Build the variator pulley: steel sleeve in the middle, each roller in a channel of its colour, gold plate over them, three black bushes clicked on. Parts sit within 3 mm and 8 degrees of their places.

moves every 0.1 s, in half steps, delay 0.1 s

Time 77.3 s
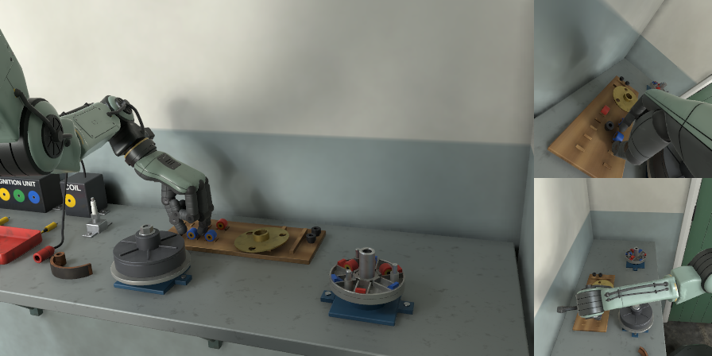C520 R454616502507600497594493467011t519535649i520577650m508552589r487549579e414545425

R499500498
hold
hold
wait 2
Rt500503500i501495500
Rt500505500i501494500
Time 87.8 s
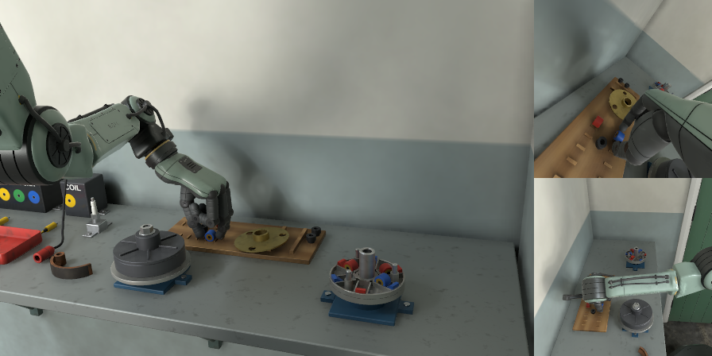C520 R464616499503600499595497468011t519535649i520577651m508553589r487548579e417547421

hold
Rt500504500i500498499
Rt500501500i501495499
Rt500504499i501492498m500500499r500501499
Rt501508498i502488497m500500496r500500496
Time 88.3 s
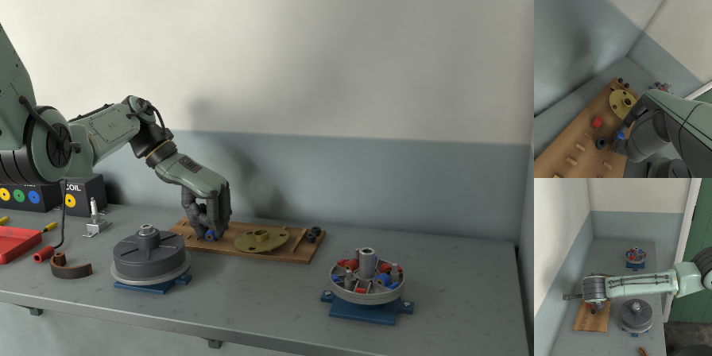C520 R464616499503600499595496468005t520538649i521573651m508553589r487548579e417547421

Rt501510497i502487496
R498494501m500500496r500500496
R498484501m500500496r500500497
R510472489i501489497m500500496r500500497
R527464470499498498500i501490497m500500496r500501497
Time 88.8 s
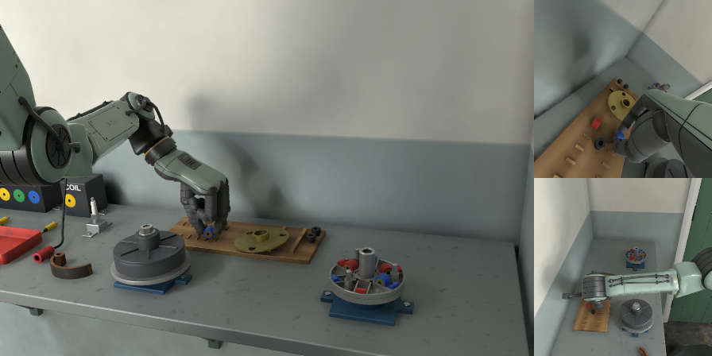C520 R464613499503600499595497468004t520538649i522571650m508553584r487548574e417547421

R545466445498492494500m500500496r500501497
R563470423498486492500
R572476411497480488500m500500497r500501497
R574480406496476485500m500500497r500501497
R574484404498474484500
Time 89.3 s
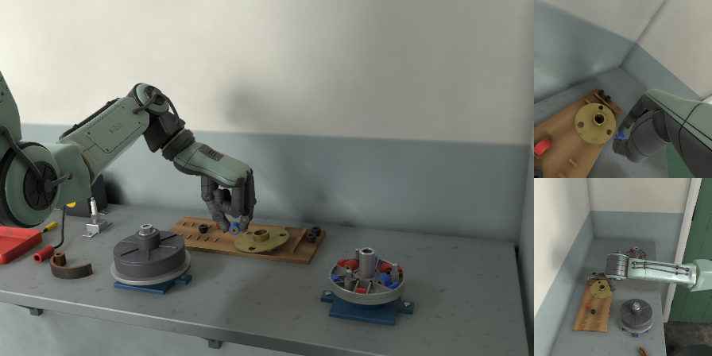C520 R482604478512599498598488483004t520538649i521571651m508553578r487550569e417555398

R574484406499474482500m500501498r500502498
R574484406499474482500
R574486406499476482500
R572488411500478484500
R565492419501480487500
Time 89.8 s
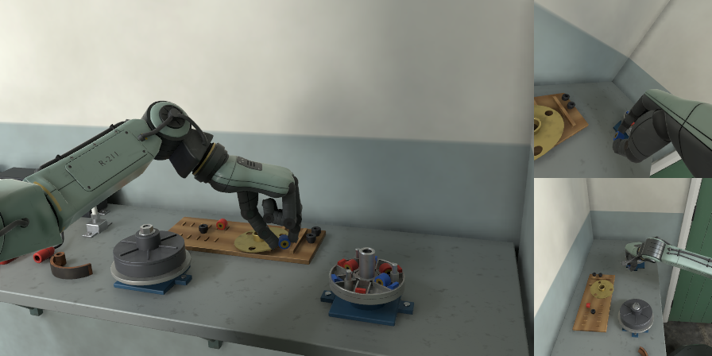C520 R504600452526597502596474506005t520538649i521571651m508554576r487552567e409558375

R563496425501484487500
R559506435501490489500
R553516449502494493500
R534522472
R515522494499500498500
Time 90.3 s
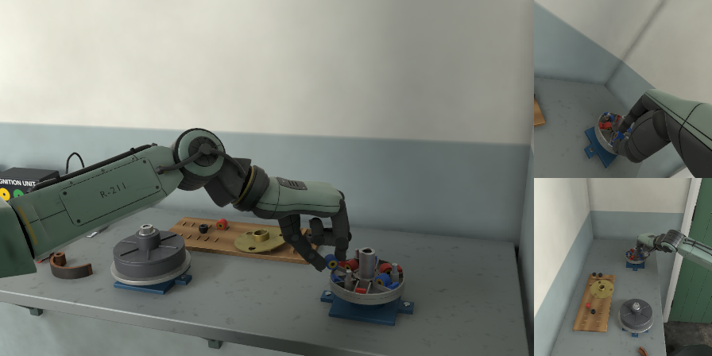C520 R518601438531595507594468515005t520538649i521571651m508554576r487552567e404557372

R505514503
R502508501
hold
hold
hold
hold
